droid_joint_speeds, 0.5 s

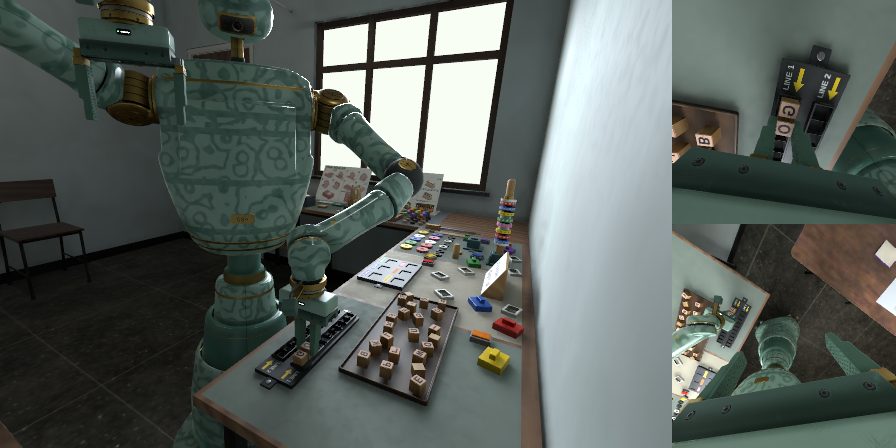R joints 124 39 -95 113 -102 115 -144, 385 -147 469, 0 0 -100, 0 -100 0, 110. L joints 63 27 -99 90 84 -82 49, 404 120 37, -1 1 -100, -71 -70 0, 21. Torso joints 382. Base. Camera 965 6 437, -93 27 -24, 27 96 4

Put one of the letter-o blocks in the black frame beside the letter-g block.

[0.00, 0.00, 0.00, 0.00, 0.00, 0.00, 0.00, 0.00, -0.02, -0.01, 0.00, -0.04, -0.02, 0.02, -0.03, 0.88, 0.000, 0.000, 0.000, 0.000]
